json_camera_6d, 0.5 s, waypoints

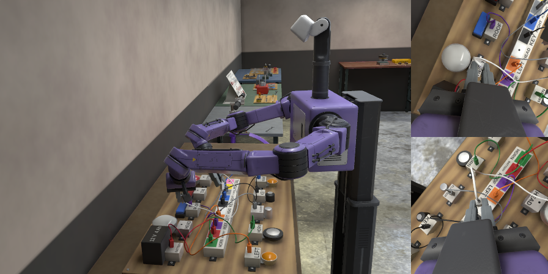R 54 170 1463, 43 85 -32, -82 21 -54, 12. L -81 210 1356, 0 65 76, 100 -7 6, 12. Base. Camera 749, -4 -96 -29
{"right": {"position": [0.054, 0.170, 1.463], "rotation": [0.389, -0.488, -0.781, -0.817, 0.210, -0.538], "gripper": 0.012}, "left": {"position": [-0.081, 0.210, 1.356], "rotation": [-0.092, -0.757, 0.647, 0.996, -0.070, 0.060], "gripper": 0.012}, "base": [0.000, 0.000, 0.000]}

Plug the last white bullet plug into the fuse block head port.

{"right": {"position": [0.048, 0.203, 1.471], "rotation": [0.390, -0.479, -0.786, -0.822, 0.203, -0.532], "gripper": 0.000}, "left": {"position": [-0.087, 0.244, 1.364], "rotation": [-0.088, -0.754, 0.651, 0.996, -0.064, 0.061], "gripper": 0.000}, "base": [0.000, 0.000, 0.000]}
